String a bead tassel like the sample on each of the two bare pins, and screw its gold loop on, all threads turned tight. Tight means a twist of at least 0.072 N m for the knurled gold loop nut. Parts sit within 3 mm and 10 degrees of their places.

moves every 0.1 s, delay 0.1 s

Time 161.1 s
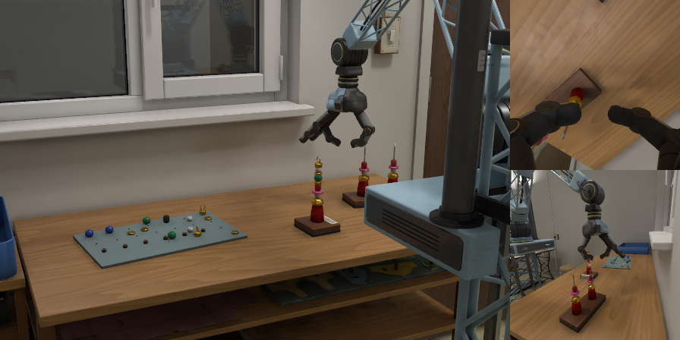C516 R566620724500600500411500546031t500472658i530624657m500526660r470619662e607483640

R451512482r500503497
R451512482500498501500r500506494
R451512482500498501500
R451512482500498500500
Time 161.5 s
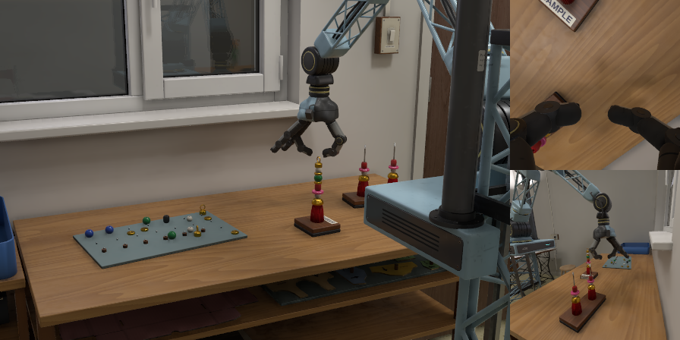C516 R545625716500600500409500542031t500472658i530624657m500526660r470618663e596485640

R451512482500498500500e476511503
R451512482500498500500e476512503
R452513483500498501500e473512501
R451512482500498501500e471512499
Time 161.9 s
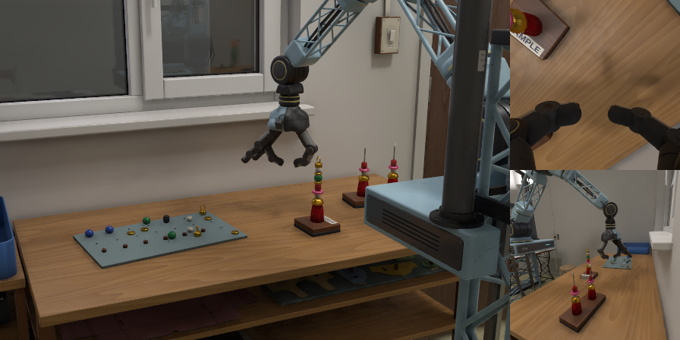C516 R523631709501600500408501540031t500472658i530624657m500526660r470619662e584490641

R452512482500498500500e471514499
R452512482500498500500
R451513482500498501500
R451512482501497501500
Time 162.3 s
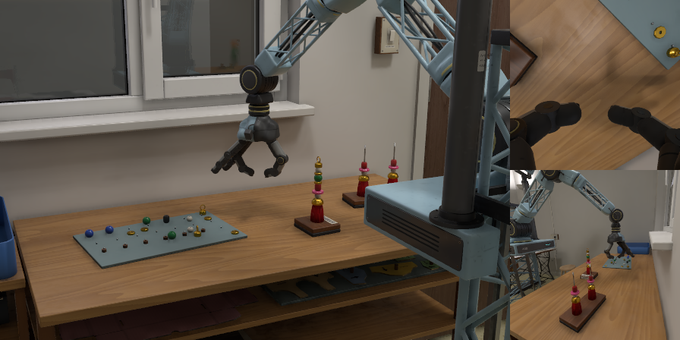C516 R501636701501600500407501537031t500472658i530624657m500526660r470619662e571496641

R452512482
R452513482500498500500
R453514483500498500500
R459516485500498501500
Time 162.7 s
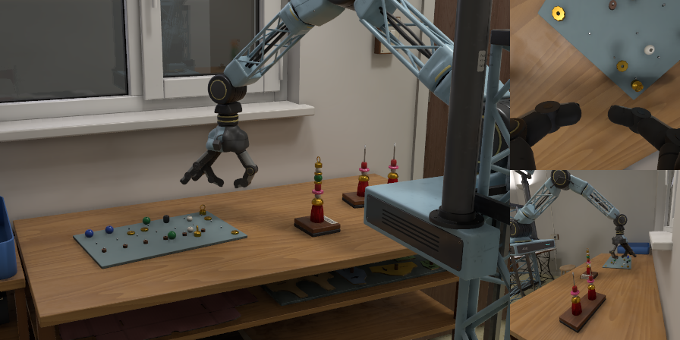C516 R480642693501600500406501534031t500472658i530624657m500526660r470619662e557504639

R467517487500498501500
R480517493
R491514497
R497508499
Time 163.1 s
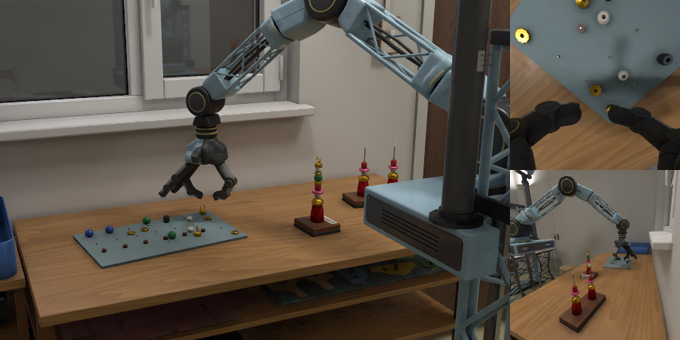C516 R468650689501600500405501532031t500472658i530624657m500526660r470619662e547514638

hold
hold
hold
R501508500
R501517499
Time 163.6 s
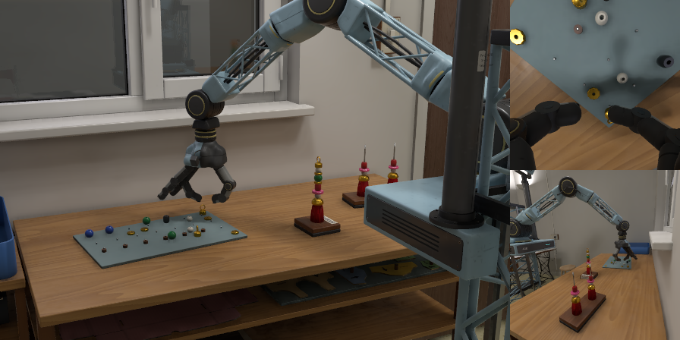C516 R467651689500600500405500532031t500472658i530624657m500526660r470619662e546515639

R500523500
R500524500
R500521500
R501515500
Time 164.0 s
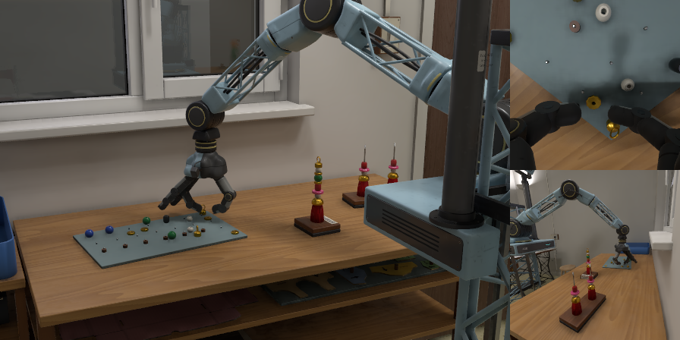C516 R467660689500600500405500532031t500472658i530624657m500526660r470619662e544520640

R501507500
hold
hold
Rt500504500m500496500
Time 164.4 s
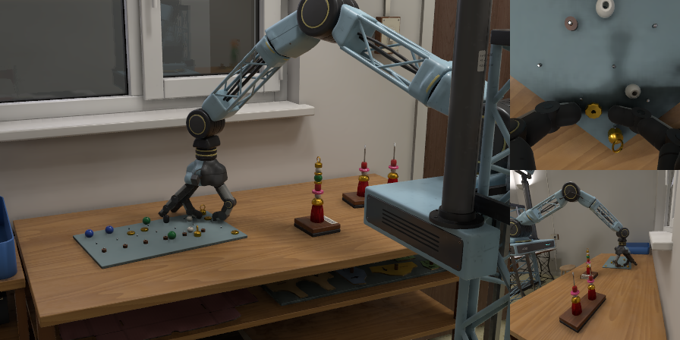C516 R467664689500600500405500532031t500472658i530624657m500526660r470619662e543522641

Rt500505500m500495500
Rm500495500
Rt500504500m500495500
Rm500495500
Rt500503500m500495500
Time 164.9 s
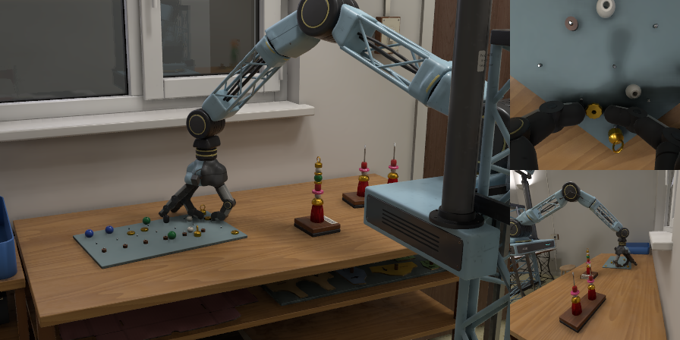C516 R467664689500600500405500532021t500476658i530624657m500521660r470619662e543522641

Rt500503500m500495500
Rt500504500m500495500
Rt500500499m500498499
Rt500502498i500494505m500496497r500503498
Ri500493506r500498501
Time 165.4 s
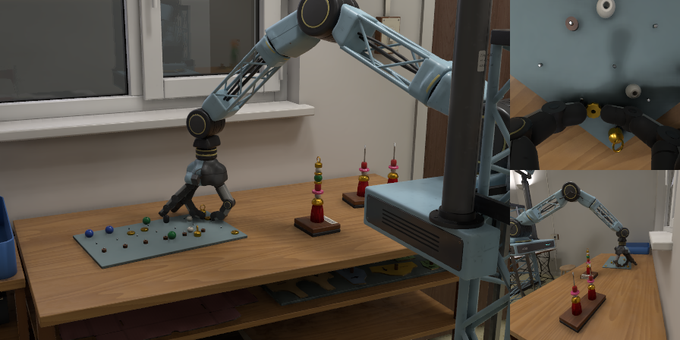C516 R467664689500600500405500532015t500478658i530624657m500516661r470619662e543522641

Rt500504498i500493506m500494497r500496503
Ri500492506m500495498r500493505
Ri500492506r500492506
Ri500492506r500492505
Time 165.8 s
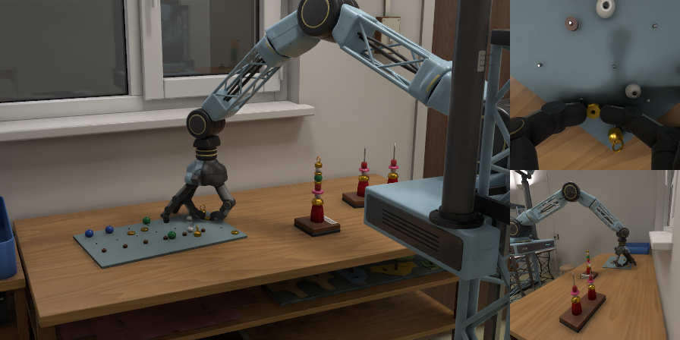C516 R467664689500600500405500532014t500478658i530618663m500516660r470614665e543522641

R500498500t500503499i500492506r500493505
R500493500
R501485500i500492505r500495503
R501476500i500494504r500498501
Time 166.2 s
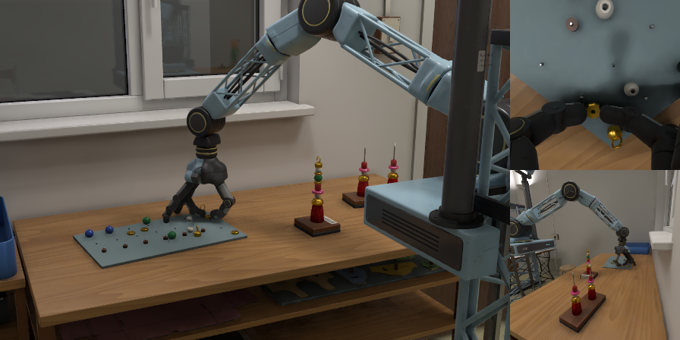C516 R467662689500600500405500532014t500478658i530611668m500516660r470607671e544521641

R506470502
R516471506i500495503r500499500
R527473510i500497501
R537475514500501500500i500498501r500498501
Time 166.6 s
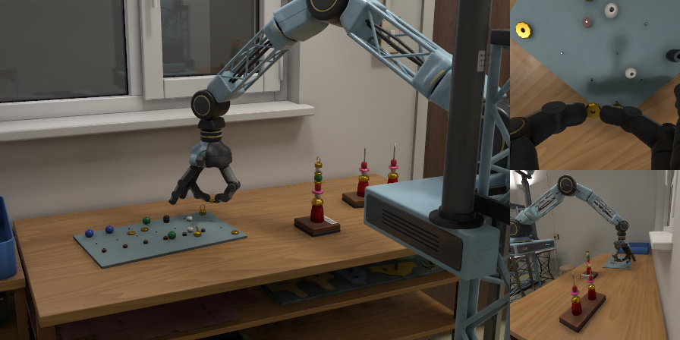C516 R472650691500600500405500532014t500478658i530605672m500516660r470604672e548513639

R543477516i500498501r500497502
R546480518500501500500i500496502
R546482518
R547483518499502499500
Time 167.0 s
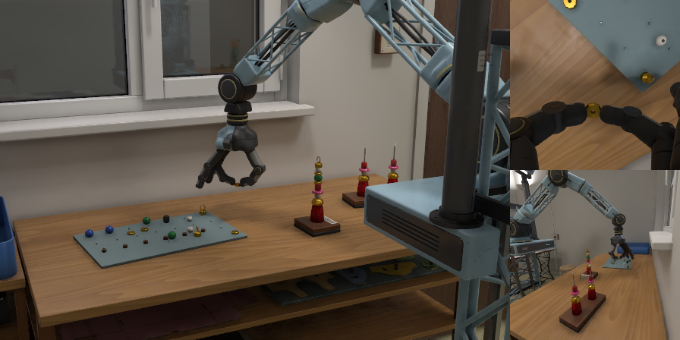C516 R491640698499600501406499533014t500478658i530602673m500516660r470601674e561502640

R547483518
R547483518
R546483517500501500500
R546483517
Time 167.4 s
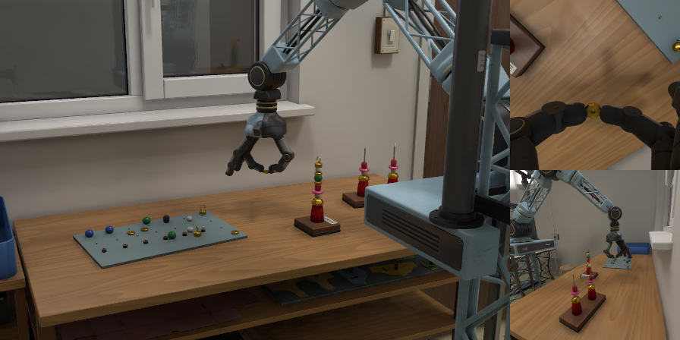C516 R512632705499600500406499535014t500478658i530600674m500516660r470600674e575494640

R547483518500501499500
R547483518
R546483518500501499500
R546483517499502500500e530491500
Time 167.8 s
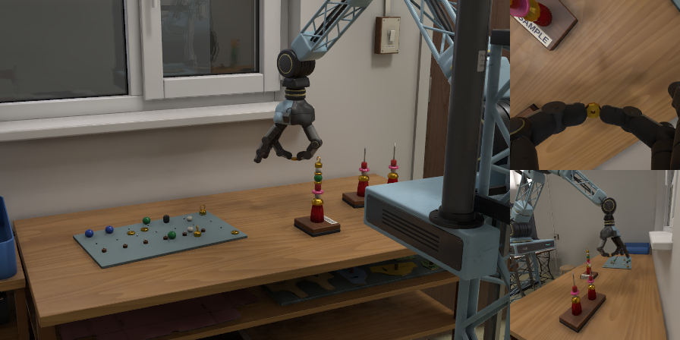C516 R532625713500600501407500536014t500478658i530600674m500516660r470600674e587487640

R546483518e530491500
R547483518500501500500e526491498
R546483518e524492497
R546483518500501499500e524494497
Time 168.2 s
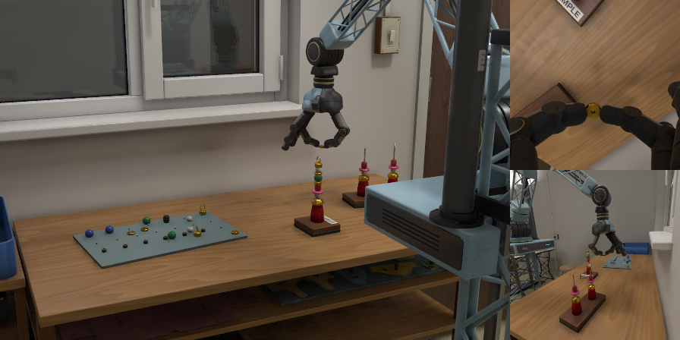C516 R553618720499600500407499538014t500478658i530600674m500516660r470600674e600483639

R547483518500502499500
R546484517
R543486516500501500500
R538491514
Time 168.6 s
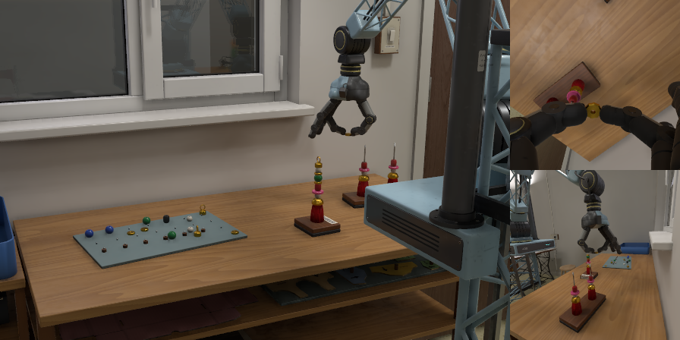C516 R573610728500600500408500539014t500478658i530600674m500516660r470600674e610480638

R529497511
R518503507
R509505503500501499500
R503503501
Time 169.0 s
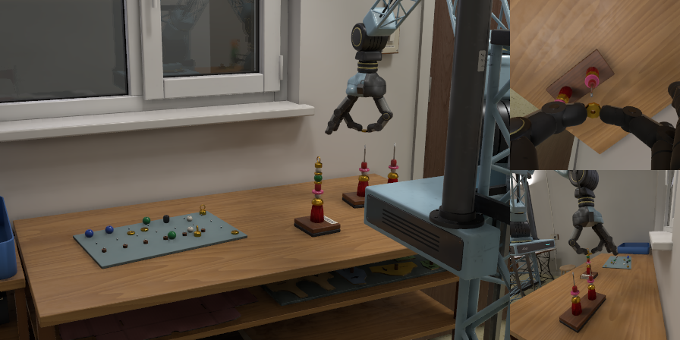C516 R584610732500600500408500540014t500478658i530600674m500516660r470600674e616481638

R500501500
hold
R500500500
R500503500
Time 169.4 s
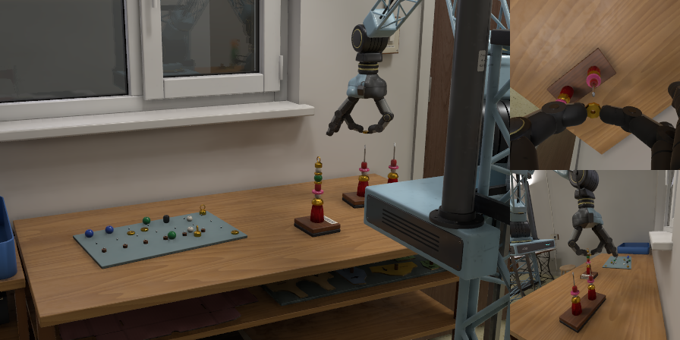C516 R585610732500600500409500541014t500478658i530600674m500516660r470600674e616481639

R500510500
R500515500
R499516499
R499514498
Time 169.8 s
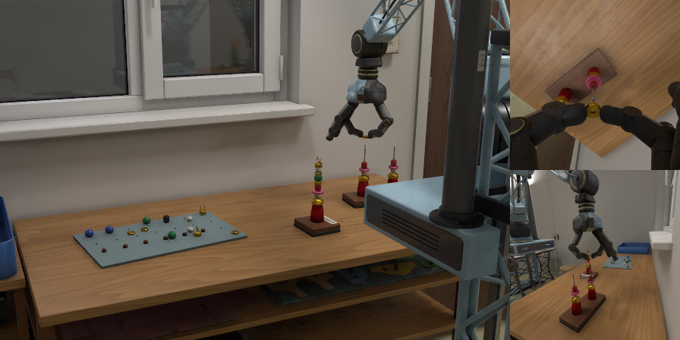C516 R584615732500600500409500541014t500478658i530600674m500516660r470600674e616482640

R500510499
R500507501
R501505501
R500505501
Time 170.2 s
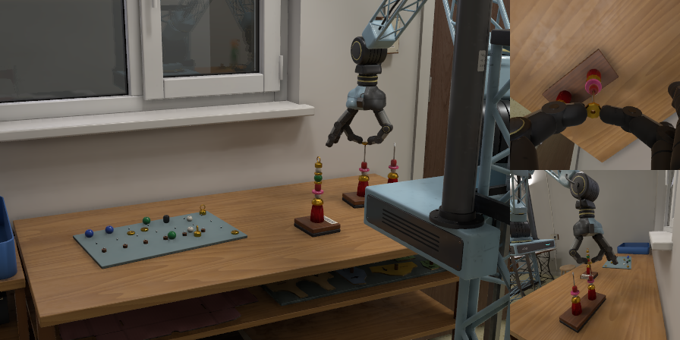C516 R584619732500600500409500541014t500478658i530600674m500516660r470600674e616484642

R500504500
R500503500
hold
hold
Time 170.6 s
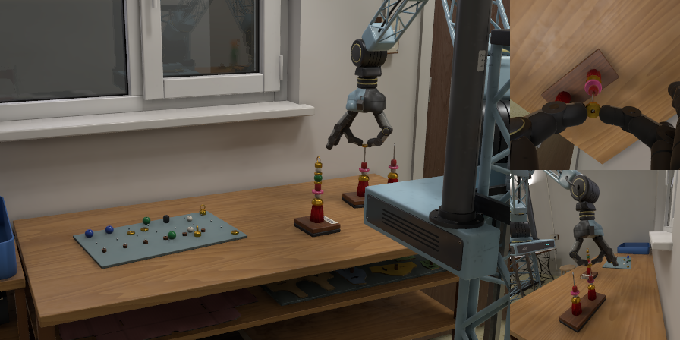C516 R584621732500600500409500541013t500479658i530600674m500515659r470600674e616485643

hold
R500506500
R500514500
R500521500
R500522500m500497500r500501499
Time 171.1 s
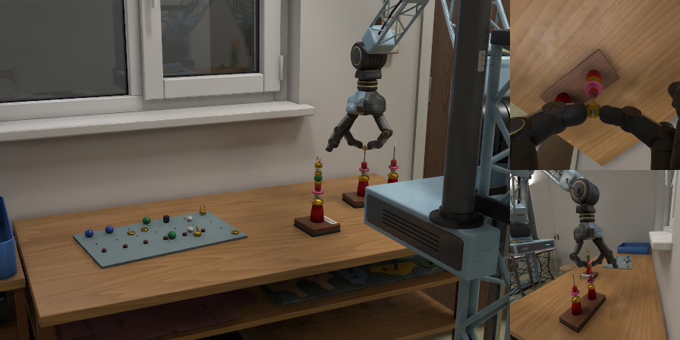C516 R584624732500600500409500541013t500479658i530600674m500515659r470600674e615486644

R500519500t500501500m500499500r500500499
R500514499t500499500m500501500r500500501
R500507499r500500501
Rt500498500m500502499
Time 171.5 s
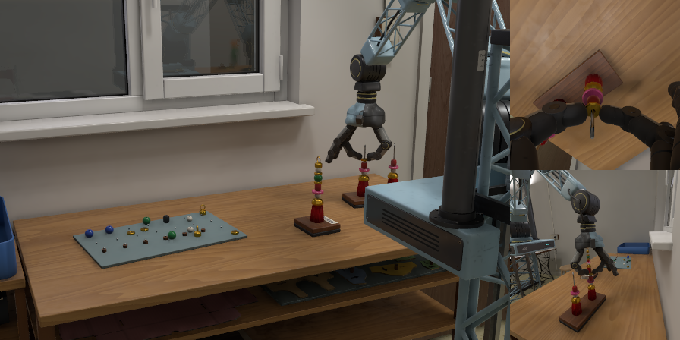C516 R584632732500600500409500541013t500479658i530600674m500515660r470601674e615490648

Rt500496500i500511494m500506500r500510493
Ri500516490m500506500r500515490
Rt500498500i500516489r500524483
Ri500514490
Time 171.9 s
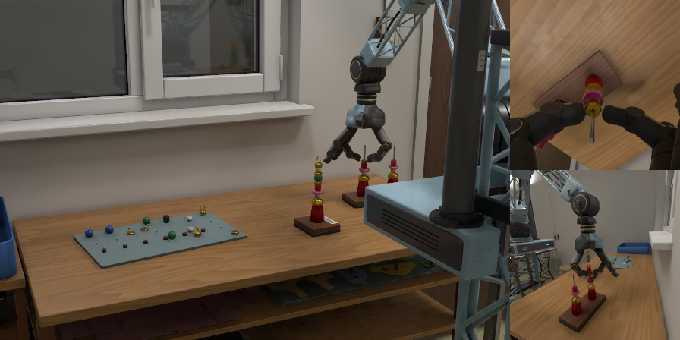C516 R584633732500600500409500541021t500476658i530609669m500520660r470605672e615490648

R500498500i500510492r500511491
R500491500m500501500r500505496
R500482500t500499500i500503497m500502500r500504496
R500471500t500497500m500504500
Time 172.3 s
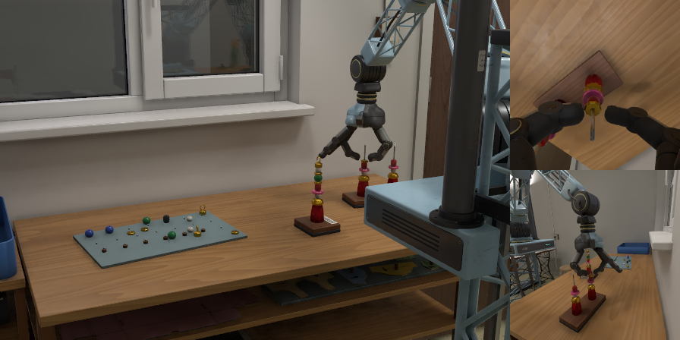C516 R584631732500600500409500541024t500475658i530623659m500522660r470620661e615489647

R500462500r500505496
R497460498500502500500r500503497
R492462494499505500500r500504496
R483469487499507500500r500502498
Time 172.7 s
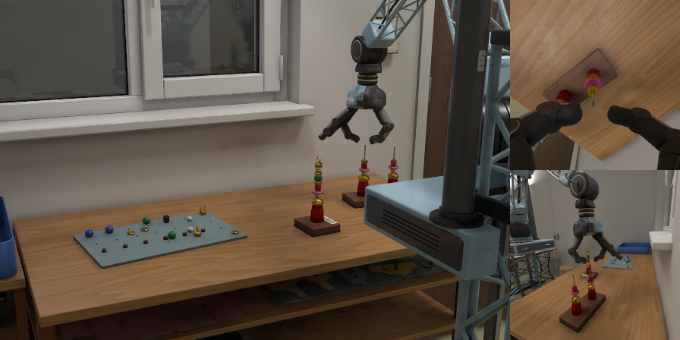C516 R584616732500600501409500542030t500473658i530624657m500525660r470623659e615483641

R474476480500508500500
R465484474500509500500
R459491470499509500500
R457497469499510500500
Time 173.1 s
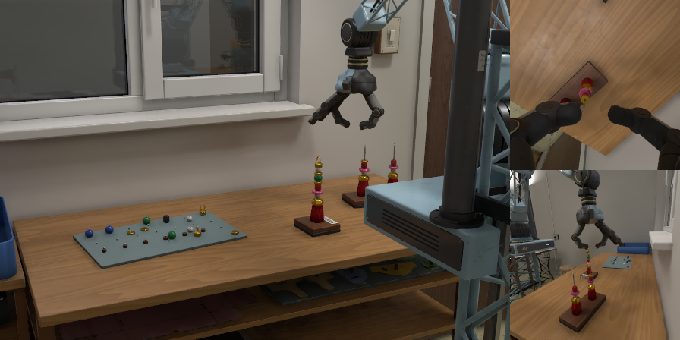C516 R573605723500600501415500552030t500472658i530624657m500526660r470625656e610476632

R458499469500510500500
R458500468500509500500
R458500468499509500500
R458501468499510500500
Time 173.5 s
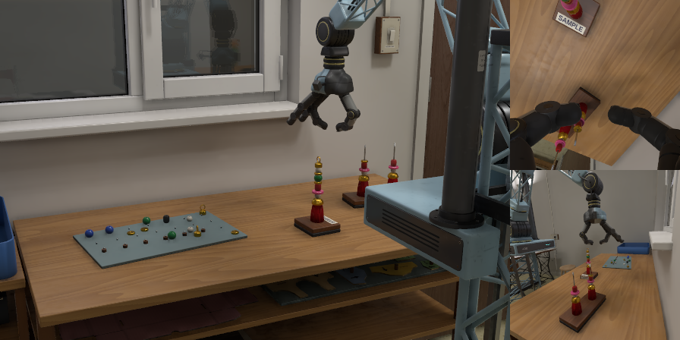C516 R554604710500600501424500564031t500472658i530624657m500526660r470625656e601472625

R458502469500510500500
R458505468500509500500
R458508469499509501500
R460513470499510501500
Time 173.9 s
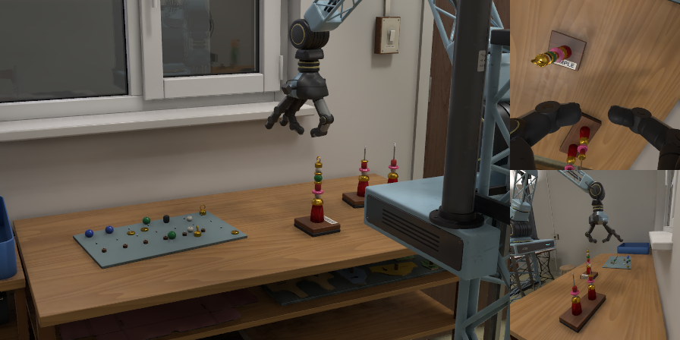C516 R536605696501600501434500575031t500472658i530624657m500526660r470625656e592471619

R461517470500510500500
R461521471500510500500
R462524472500509500500e476510501
R466529474500509501500
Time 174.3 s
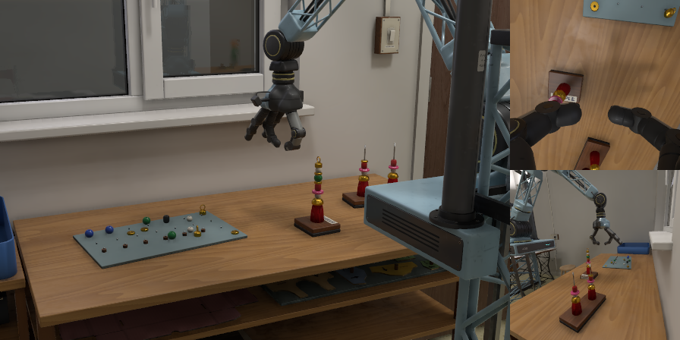C516 R518613683500600500447500585031t500472658i530624657m500526660r470625656e581473617

R468532475500510501500
R468534476500510500500
R469536477500509500500
R470537478500509501500
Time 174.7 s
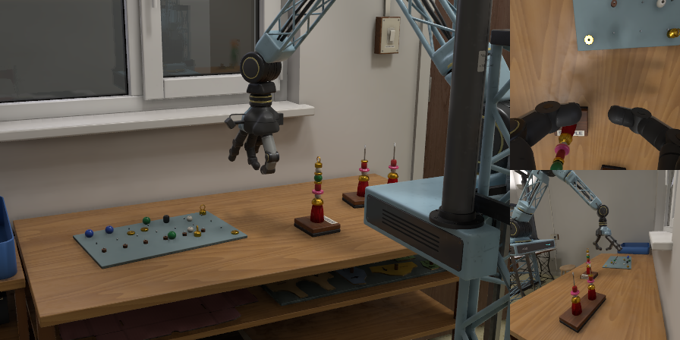C516 R503626672501600500460500592031t500472658i530624657m500526660r470625656e568479618

R472537479500510501500
R476535481500509500500
R482532485501507500500
R489524492501505501500
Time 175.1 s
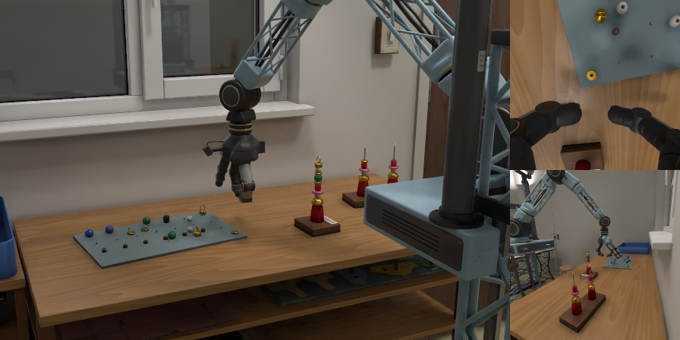C516 R491643663501600499474501596031t500472658i530624657m500526660r470625656e554489618

R495517496500503501500
R499509499
R500502500
hold
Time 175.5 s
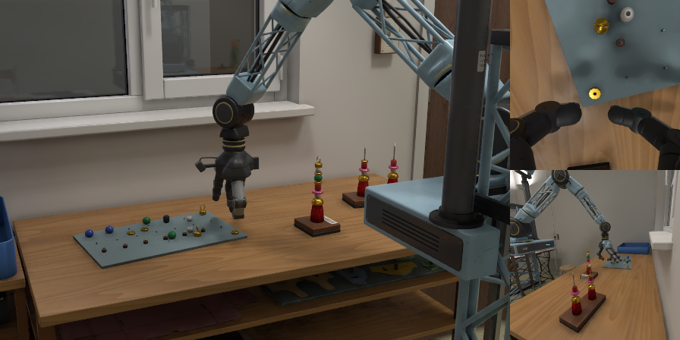C516 R487651661500600500479500598031t500472658i530624657m500526660r470625656e548493619

hold
R500508501
R501517501
R501523500
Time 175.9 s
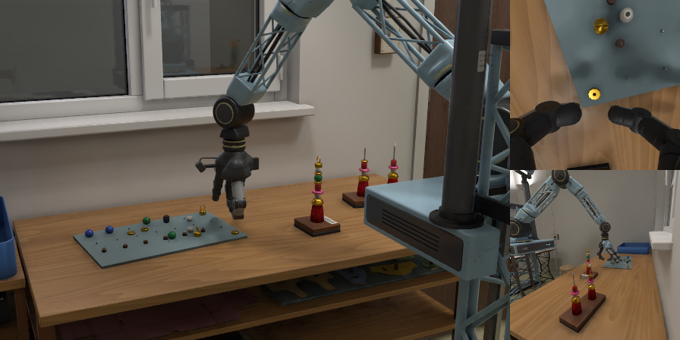C516 R487652661500600500479500598031t500472658i530624657m500526660r470625656e548494619

R500524500
R500520500
R500515500
hold
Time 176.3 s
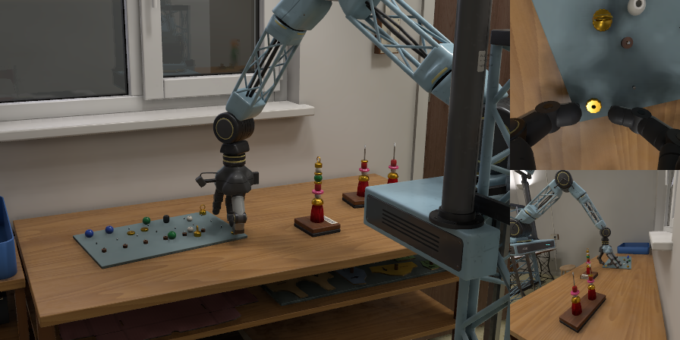C516 R487662661500600500479500598031t500472658i530624657m500526660r470625656e544500622

hold
R501500500
hold
R500500500
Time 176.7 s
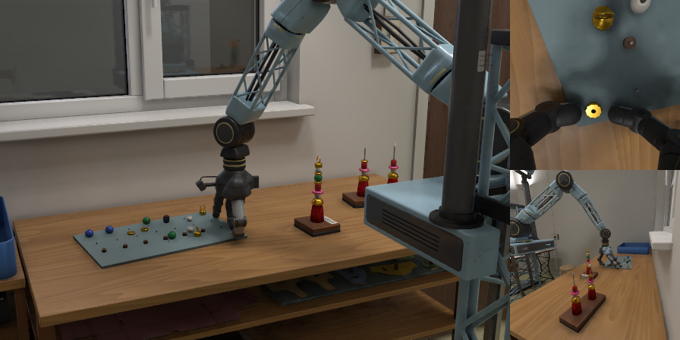C516 R488664661500600500479500598030t500472658i530624657m500526660r470625656e543501623

hold
Rt500504500m500497500
Rt500505500m500496500
Rt500505500
Rm500496500
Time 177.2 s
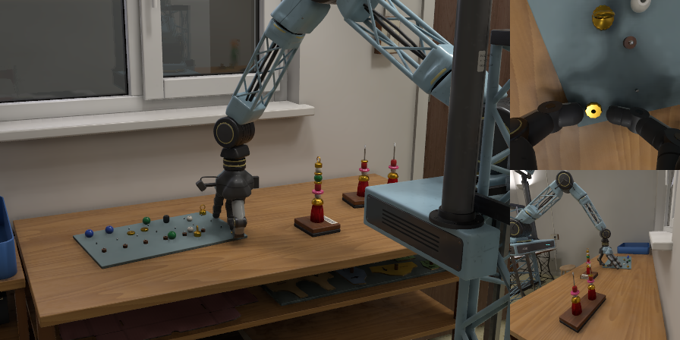C516 R488664661500600500479500598024t500475658i530624657m500523659r470625656e543501623

Rt500503500m500496500
Rt500503500m500496500
Rt500503500m500496501
Rt500504500m500496501
